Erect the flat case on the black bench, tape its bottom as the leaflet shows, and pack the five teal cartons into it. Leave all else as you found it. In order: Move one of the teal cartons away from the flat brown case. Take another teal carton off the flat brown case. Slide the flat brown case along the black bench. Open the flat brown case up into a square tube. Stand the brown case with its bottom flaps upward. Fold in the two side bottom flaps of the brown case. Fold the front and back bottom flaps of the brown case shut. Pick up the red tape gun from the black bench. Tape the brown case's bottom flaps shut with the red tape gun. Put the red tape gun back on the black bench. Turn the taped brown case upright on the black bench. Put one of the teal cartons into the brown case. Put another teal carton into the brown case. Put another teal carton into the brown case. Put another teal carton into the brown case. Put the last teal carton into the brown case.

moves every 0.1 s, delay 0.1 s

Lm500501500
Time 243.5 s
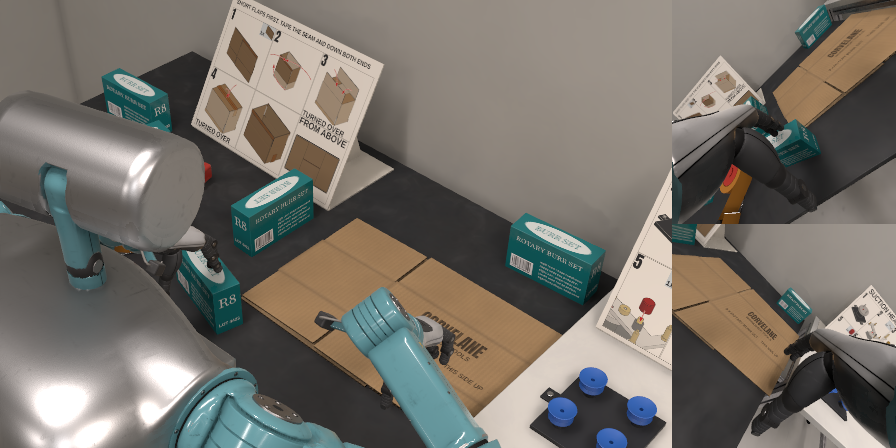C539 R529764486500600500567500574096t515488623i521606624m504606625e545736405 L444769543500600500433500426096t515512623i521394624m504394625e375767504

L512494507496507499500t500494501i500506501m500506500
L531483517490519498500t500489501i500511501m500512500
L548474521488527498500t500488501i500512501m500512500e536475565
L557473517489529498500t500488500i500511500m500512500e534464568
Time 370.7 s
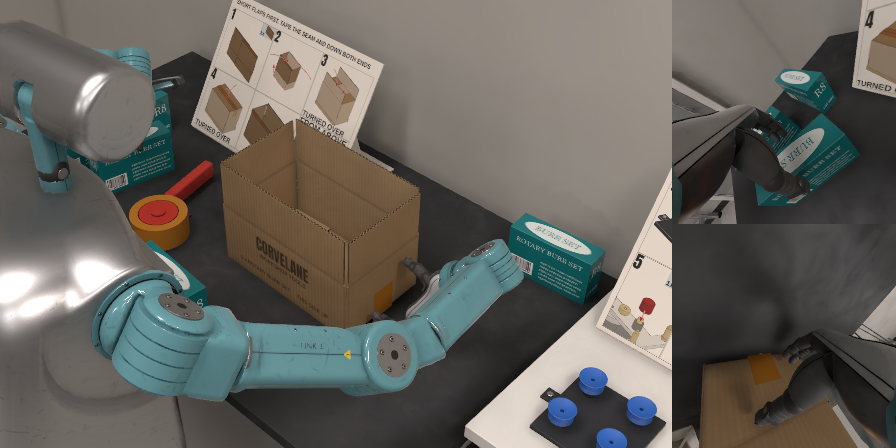C539 R528783551450531581455571446086t515496625i521597625m504597625e514740474 L403778657500600500556500417072t515497625i521410625m504409625e350712611

hold
hold
Lt500498500i500503500m500503500
Lt500493500i500509500m500509500
Lt500489500i500512500m500512500
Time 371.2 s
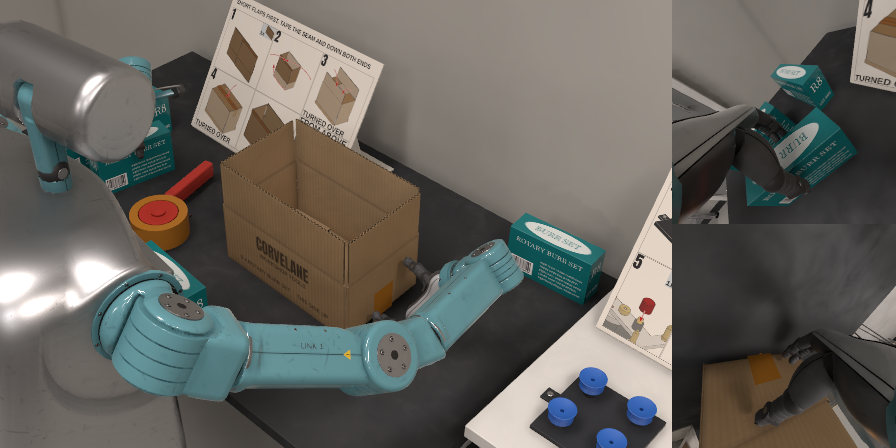C539 R528783551450530581455571446086t515496625i521597625m504597625e514740474 L403780657501600500556499417070t515496625i521411625m504411625e351712611

Lt500490500i500512500m500512500
Lt500490500i500506500m500510500
Lt500491500i500505500m500505500
Lt500498500i500503500m500501500
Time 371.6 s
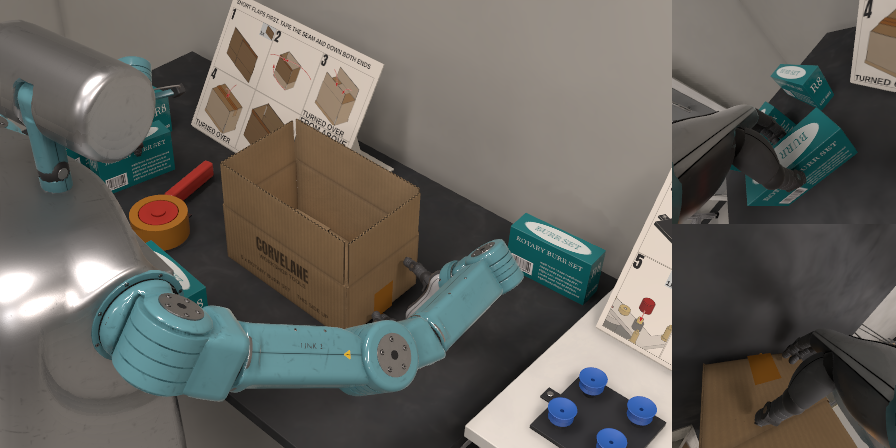C539 R528783551450530581455571446086t515496625i521597625m504597625e514740474 L403780657501600500556500417048t515486625i521423625m504423625e351712611

Lt501488498i500510499m500504499
Lt502478495i500516497m500508498
Lt502474494i500517496m500509497
Lt502472493i499520495m500512497
Li499520495
hold
Lt502473494
Lt502475494i500518496
Lt502476495m500510498
L501489499500502500500t501478496i500516497m500509498
L502470499500505500500t501479496i500515497
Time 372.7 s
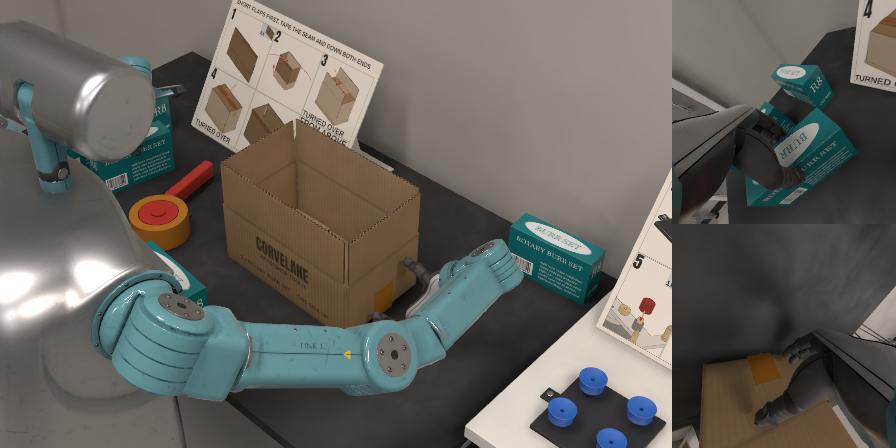C539 R528783551450530581455571446086t515496625i521597625m504597625e514740474 L403780657500600500556500417044t515484625i521426625m504425625e351712611

L505453498500511500500t501480496i499514497m500508498
L508445494500521500500t501481496i499513497
L515445490500528500500m500507498
L523448485500531500500
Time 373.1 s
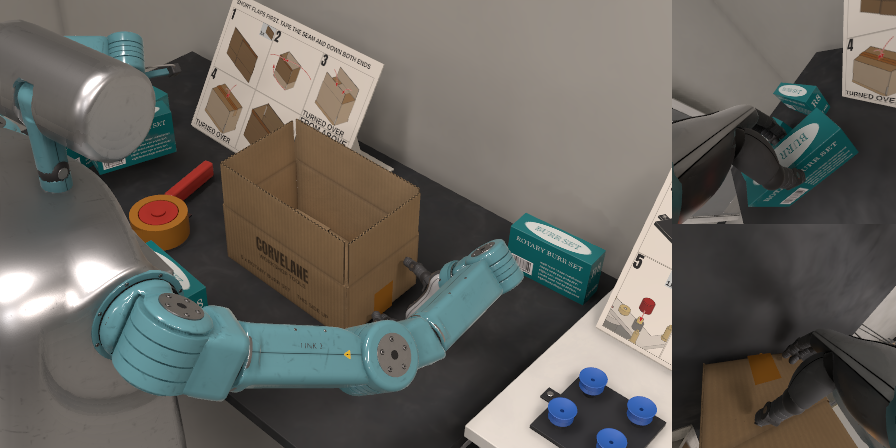C539 R528783551450530581455571446086t515496625i521597625m504597625e514740474 L405763656500600500541500409044t515485625i521426625m504426625e346708609

L530452480500530500500t501478496i500514497m500508498
L535455476500529500500t501476495i500515497
L539459473500528500500m500509498
L542464471500528500500e517492509
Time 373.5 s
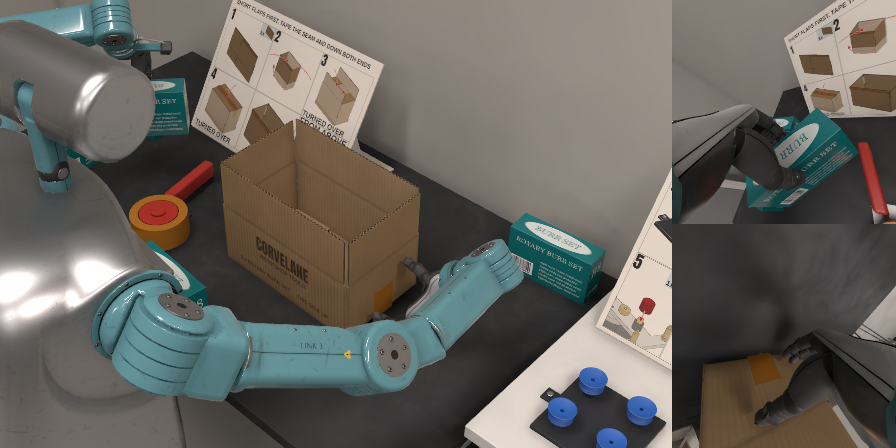C539 R528783551450530581455571446086t515496625i521597625m504597625e514740474 L417743648500600500498500400044t515485624i521426625m504426625e344704609

L544468469500527500500e523490510
L546470468500525500500e527489511
L546473466499525500500t502477496m501508498e532493511
L547474466499525500500e535492510
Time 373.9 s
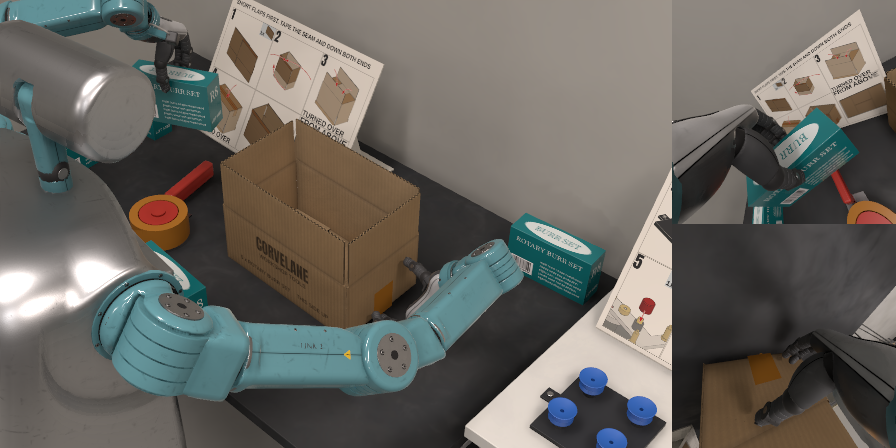C539 R528783551450530581455571446086t515496625i521597625m504597625e514741474 L435729635500600501460500408044t515485624i521426625m504426626e354701613

L547477466499524499500e537491508
L548479465500524499500t501478496i499514497e539490506
L548482464500524500500e542491504
L548483464500524500500t501479496i499513497e544490501
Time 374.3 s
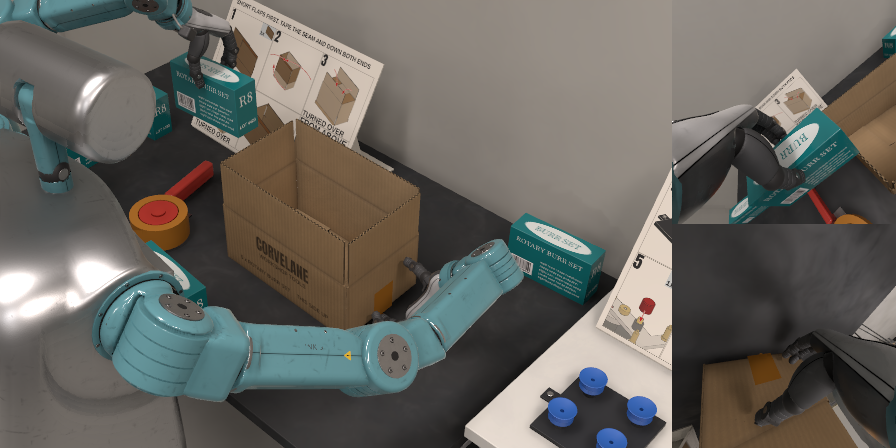C539 R528783551450531581455571446086t515496625i521597625m504597625e514741474 L454720620500600500430500429044t515485624i521426625m505426626e370697616

L548485463500524499500e542493499
L549487462500525499500e544493496
L549490462500526499500e546495493
L549492462500527500500e546497490
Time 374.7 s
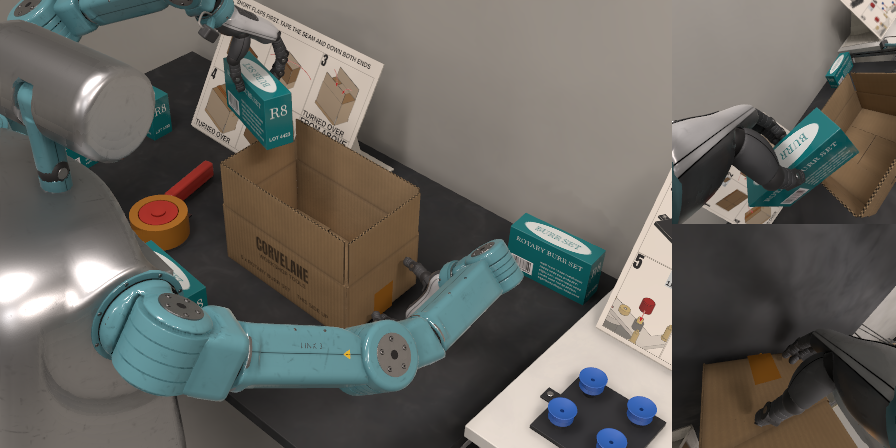C539 R528783551450531581455571446086t515496625i521597625m504597625e514741474 L475714604500600500409500458044t515485624i520426625m505426626e389694615

L548494462500528500500e545498487
L547497462500530499500e544499484
L544500464500531499500
L539504466500530499500
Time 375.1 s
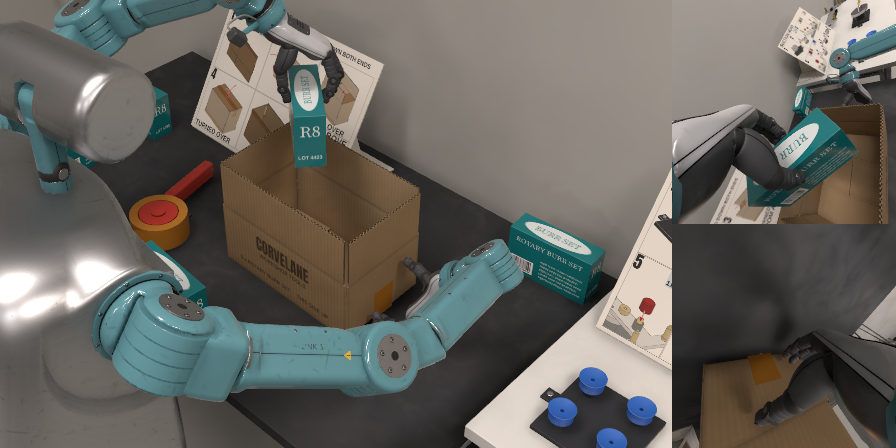C539 R528783551450530581455571446086t515496625i521597625m504597625e514740474 L497711585500600500400500504044t515485624i520426625m505426626e413692607

L532508470500530499500
L526512475500531499500
L518515480500531499500
L510519484500531500500
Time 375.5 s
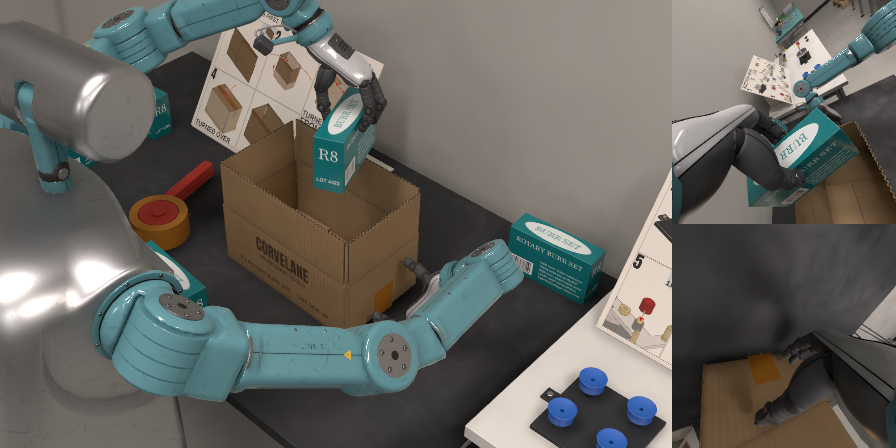C539 R528783551450531581455571446086t515496625i521597625m504597625e514741474 L509715574500600500409500542044t515485624i520426625m505426626e424695600

L504516490500524500500
L501508495500512499500
L500501499
hold
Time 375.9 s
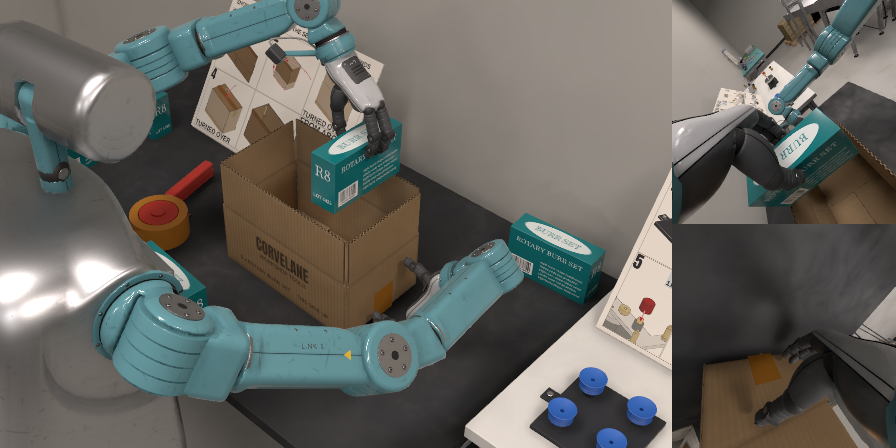C539 R528783551450530581455571446086t515496625i521597625m504597625e514741474 L512721569500600499428501569044t515485624i520426625m505426626e431699595

hold
hold
hold
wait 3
L500514498501500500500
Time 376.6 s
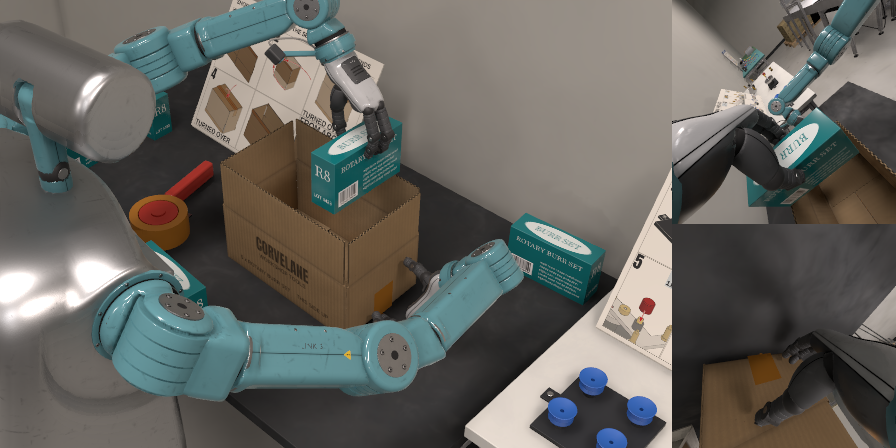C539 R528783551450530581455571446086t515496625i521597625m504597625e514741474 L512721570501600500428501569044t515485624i520426625m505426626e431699595

L501531495502501499500
L501542496e494522506
L500544498e494522505
L499545500e494524504
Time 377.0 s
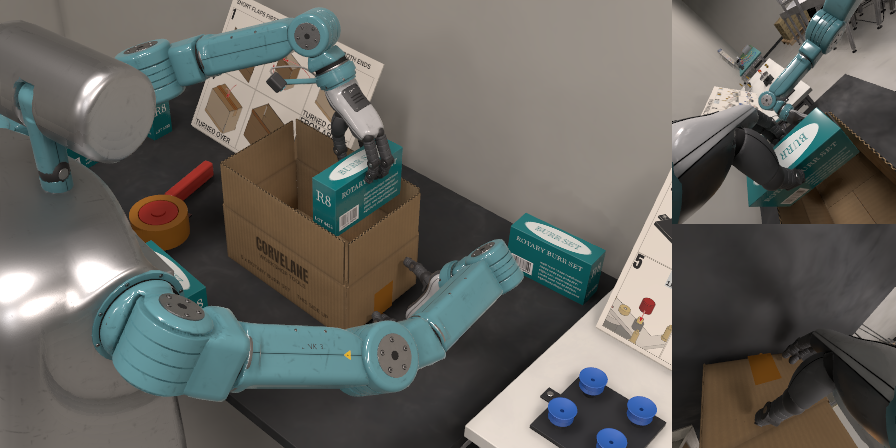C539 R528783551450530581455571446086t515496625i521597625m504597625e514741474 L512734568502600501428500570044t515485624i520426625m505426626e430705597

L500545500500500500500e496525501
L500546500e496524500
L500545499e496523499
L500545500e496523497
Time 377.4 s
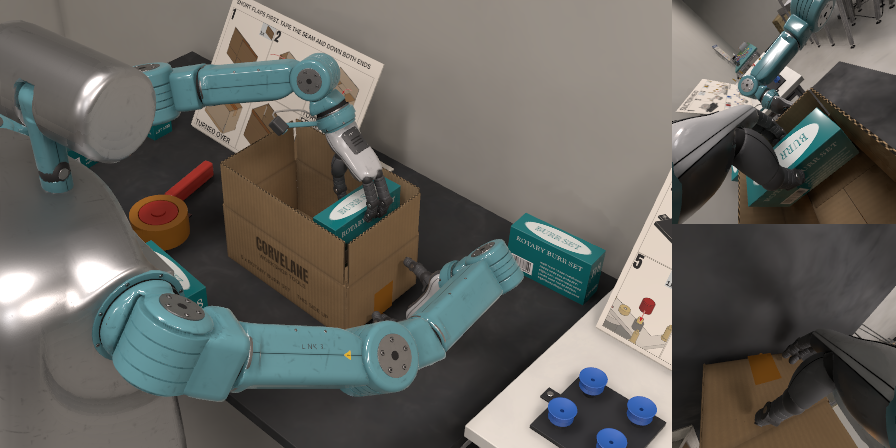C539 R528783551450530581455571446086t515496625i521597625m504597625e514741474 L512754568501600501428500570044t515485624i520426625m505426626e427716598

L500544500e497522496
L500539500e498519495
L500532500e499515496
L500522499
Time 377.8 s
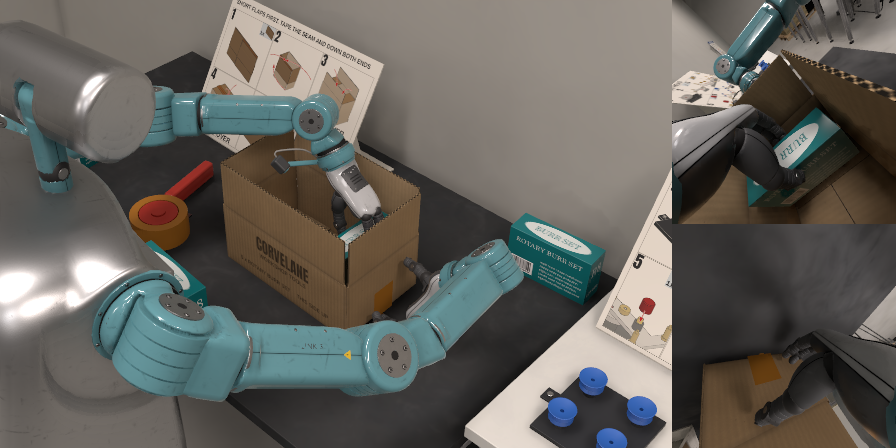C539 R528783551450530581455571446086t515496625i521597625m504597625e514741474 L512772569501600501428500570044t515485624i520426625m505426626e426725596

L500515499t501484498i500510498m500506498
L499507500t500495500i500503500m500502500
Lt500501500i500499500m500499500
Lt500501500i500498500m500498500
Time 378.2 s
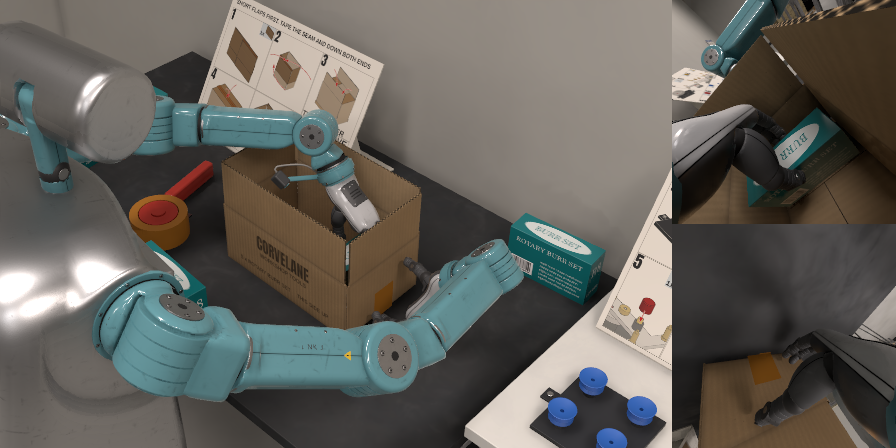C539 R528783551450530581455571446086t515496625i521597625m504597625e514741474 L512778568501600501428500570046t515486625i521426626m505425626e426729595

Lt500501500i500498500m500498500
Lt500502500i500498500m500498500
Lt500505500i500494500m500493500
Lt500503500m500492499
Lt500500499m500492499
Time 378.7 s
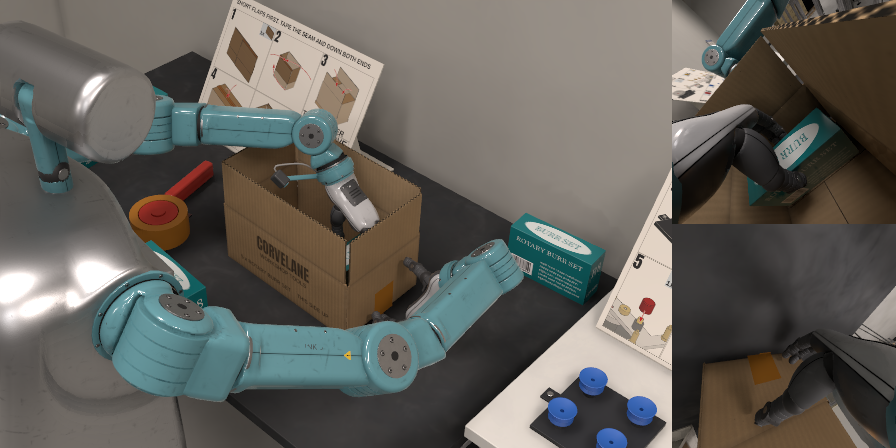C539 R528783551450530581455571446086t515496625i521597625m504597625e514741474 L512778569501600501428500570057t515491625i521419626m505419626e426729595

Lt500498500
hold
L500500500m499498500
Lm499499500
hold
Lm499500500
Lm500501500
hold
Lm500501500
L500488501m500501500
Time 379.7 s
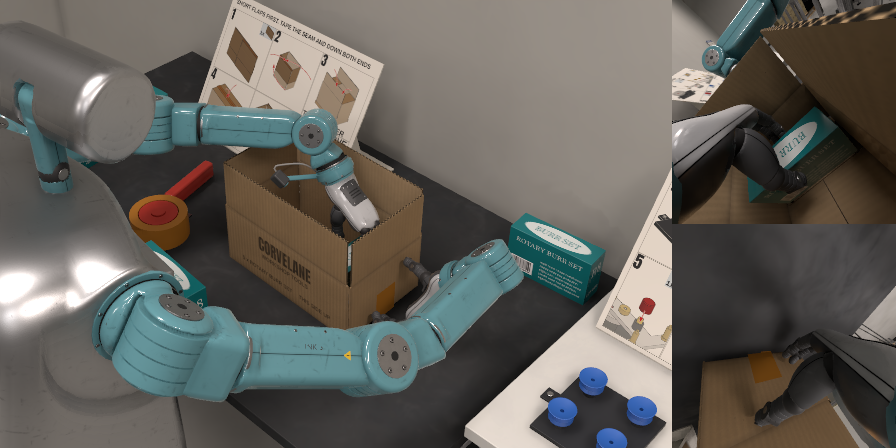C539 R528783551450530581455571446086t515496625i521597625m504597625e514741474 L512778569502600501428500570057t515489625i521418626m504416625e426729595

L499467501
L499450500
L500446500
L500446500
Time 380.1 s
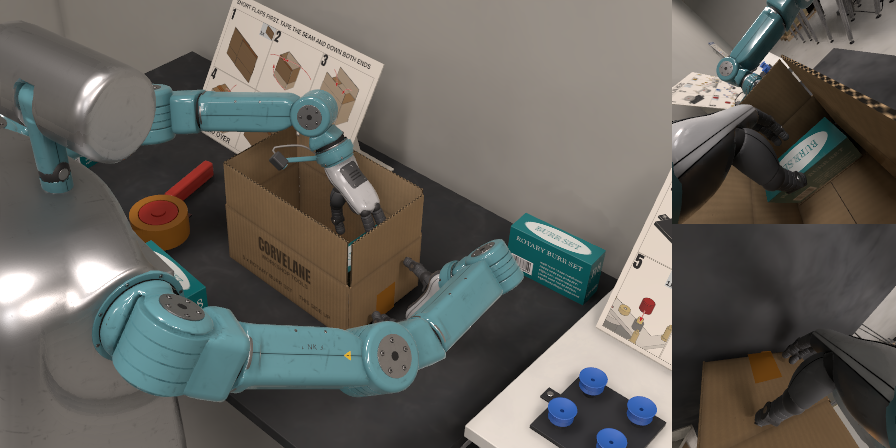C539 R528783551450530581455571446086t515496625i521597625m504597625e514741474 L512766569502600502428500570057t515489625i521418626m504417625e426723597

L500446500e505469502
R501497500500497497500t500504500i500494500m500495500 L500454500
R502492499500490491500 L500468500
R505488498501484485500i500494500m500495500 L500484500
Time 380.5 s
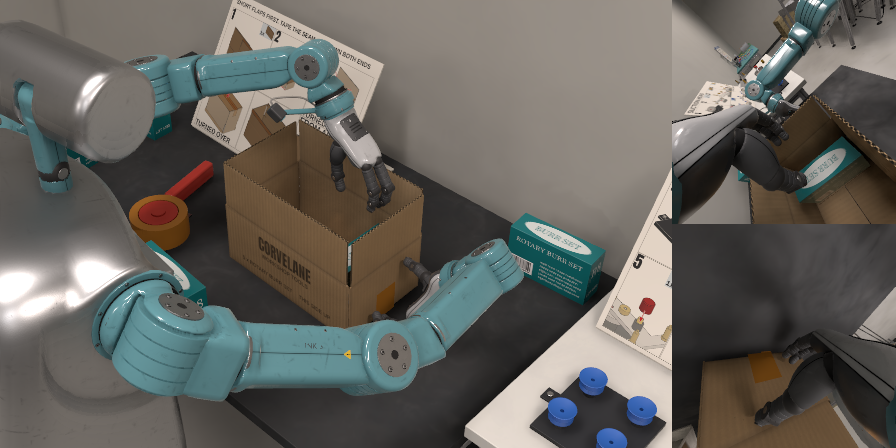C539 R528782550448532579459572444081t515498625i521594625m504595625e514739475 L512742569502600502428500570057t515489625i521418626m504417625e428710598

R507485497501479481500t500503500m500496500 L500494500
R511483495501477479500t500504500
R516483494501476478500t500501500i500498500m500499500
R521484493501476479500t500508500i500494500m500497500
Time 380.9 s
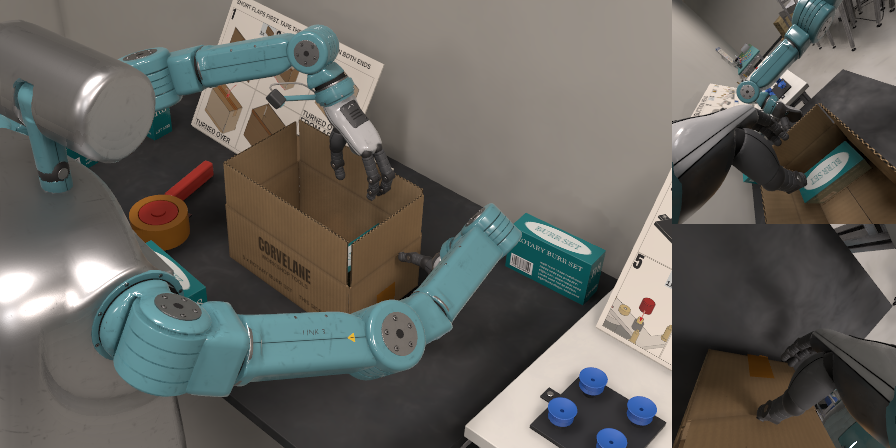C539 R531777549438545564493579439074t515502625i521590625m504591625e516733477 L512739569501600501428500570057t515489625i521418626m504417625e428709598

R525485493501476479500t500499500i500499500m500499500
R528485492501476479500t500500499i500502500m500500501
R532486490501476479500m500501500
R535487489502476480500
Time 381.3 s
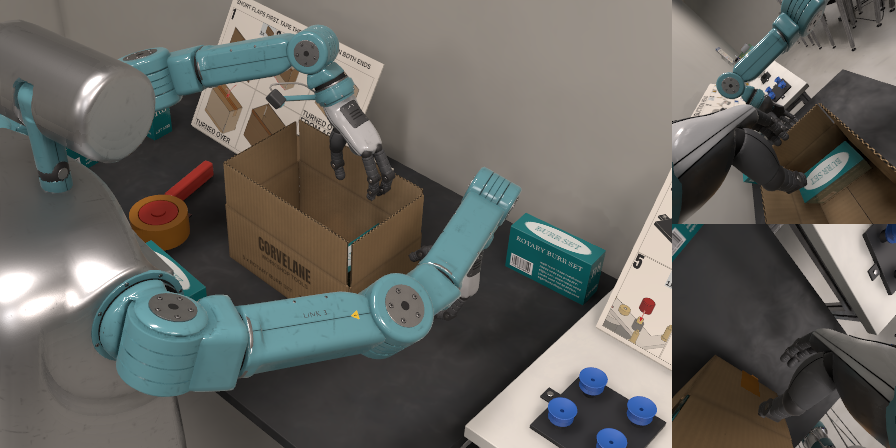C539 R543771544437567540544573447071t515504624i521589625m504590626e520723478 L512740569501600502428500570057t515489625i521418626m504417625e428709598

R538489489502476480500
R540490489502475480500e508485491
R541491488502475480500
R541492488502475481500
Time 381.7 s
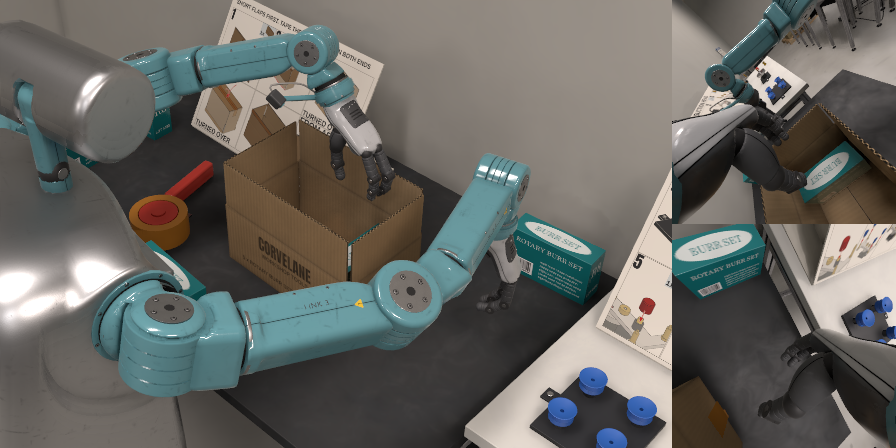C539 R557767539446581522575558468071t515503624i521590625m504590625e522718476 L512740569501600501428500570057t515489625i521418626m504417625e428710598

R541493489502475481500 L500499500
R540495490502474481500
R538496491502473481500
R535498491502473482500
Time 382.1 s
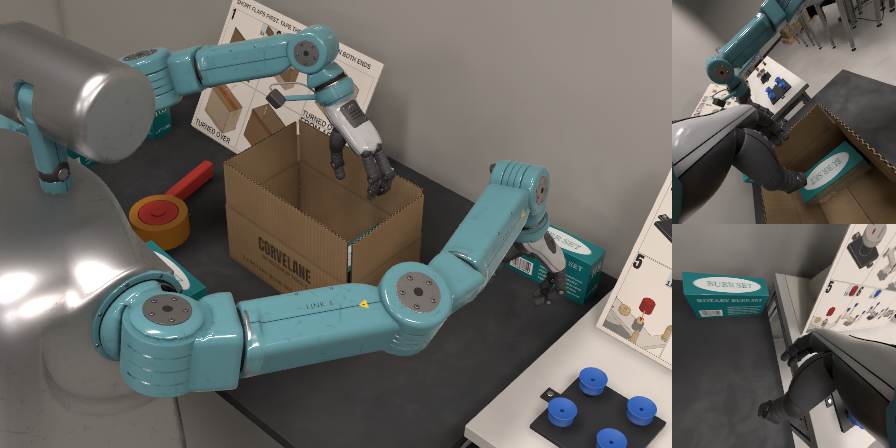C539 R575765533465593507594535501071t515503624i521590625m504590625e524716471 L512739569501600501428500570057t515489625i521418626m504417625e428710598

R532500493502474483500
R526502496502473483500
R519504498502473484500
R512503499502479487500
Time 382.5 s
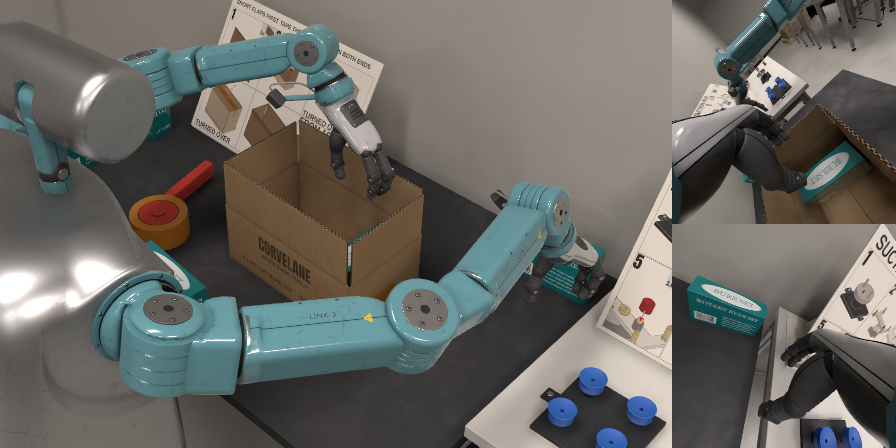C539 R590765529492600499590508543071t515503624i521590625m504590625e526718462 L512739569501600501428500570057t515489625i521418626m504417625e428710598

R505502500501489494500
hold
hold
hold
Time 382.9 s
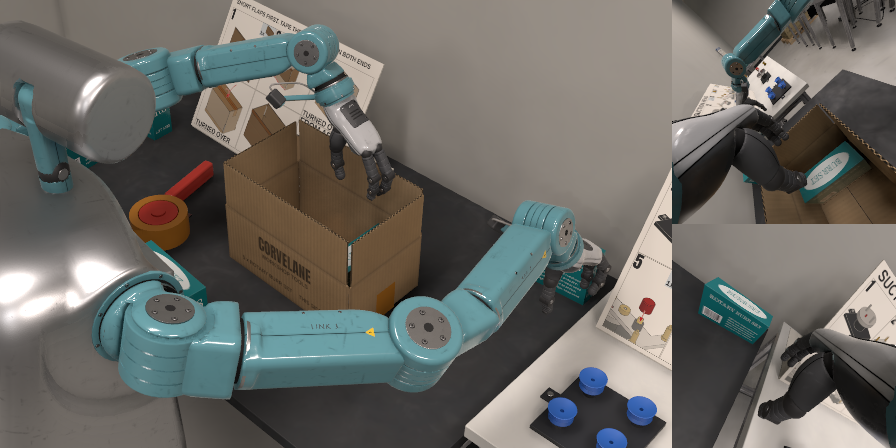C539 R593766529500600500583500556071t515503624i521590625m504590625e526719460 L512739569501600501428500570057t515489625i521418626m504417625e428710598

L500500500 B500499501
B505496510
B514492527
B523487544
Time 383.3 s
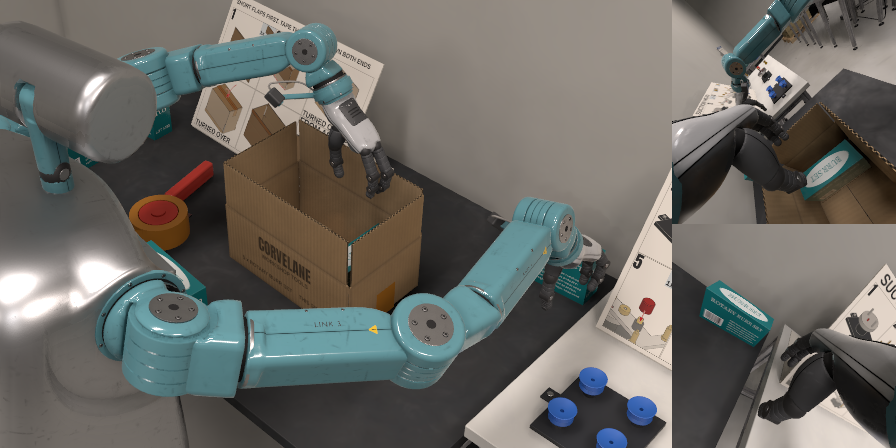C539 R593765533500600500582500558071t515503624i521590625m504590625e527719461 L511739571502600502427500568057t515489625i521418626m504417625e428710598

R501502502500500500500 B528483555
B529482558
B527484553
B521487541
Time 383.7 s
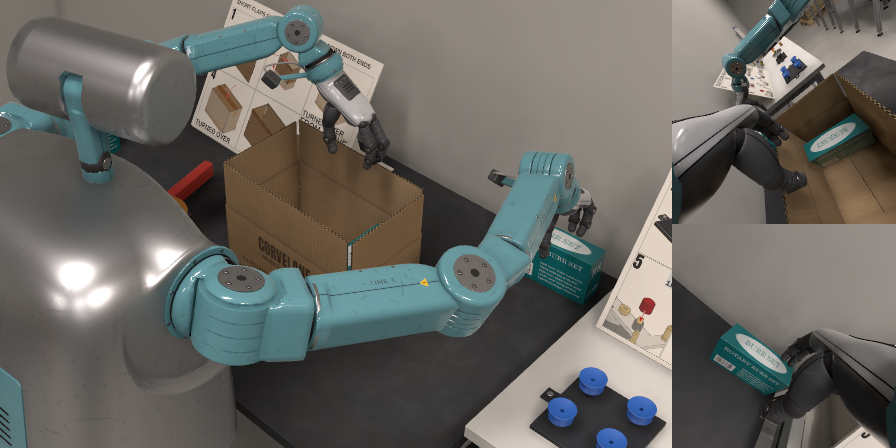C539 R596766571500600500569500572071t515503624i521590625m504590625e545719489 L509739593501600502416500554057t515489625i521418626m504417625e421710604

B512493523
hold
hold
hold
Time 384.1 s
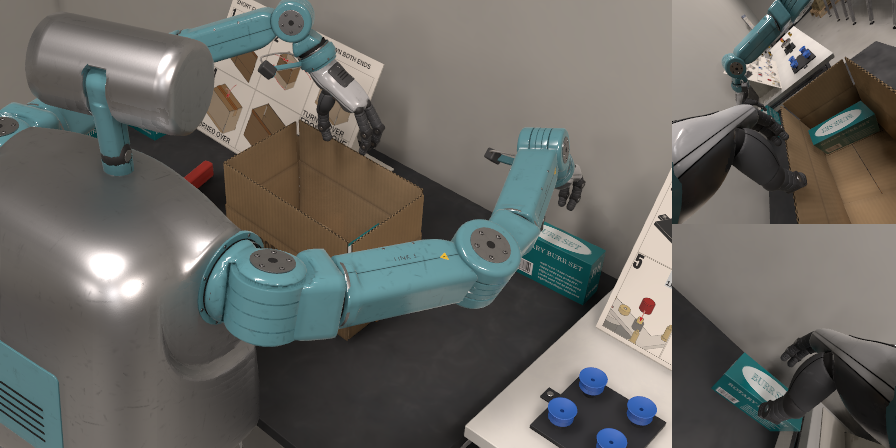C539 R596766580500600500566500575071t515503624i521590625m504590625e549719496 L508739598501600502413500550057t515489625i521418626m504417625e420710606

R501501500
hold
hold
hold
